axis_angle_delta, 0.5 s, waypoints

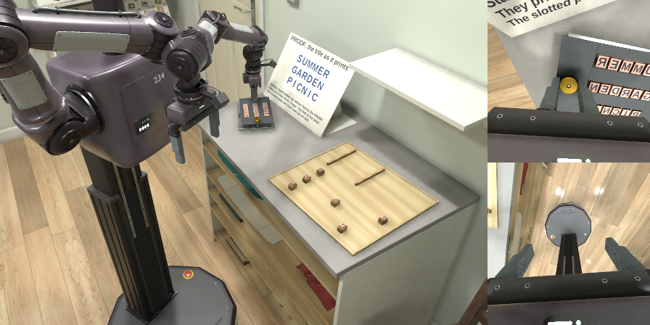R 305 -29 426, 0 0 -100, 0 -100 0, 110. L -97 752 50, 0 0 -100, 70 -71 0, 26. Base. Camera 887 -611 1004, -48 62 -62, 81 59 -4

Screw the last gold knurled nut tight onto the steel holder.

right position: 0.0 0.0 0.0; rotation: 0.90 -0.43 0.02 0.1
left position: 0.1 -0.1 0.0; rotation: -0.01 -0.03 -1.00 13.4; gripper: 1.5
base: 0.0 0.0 0.0
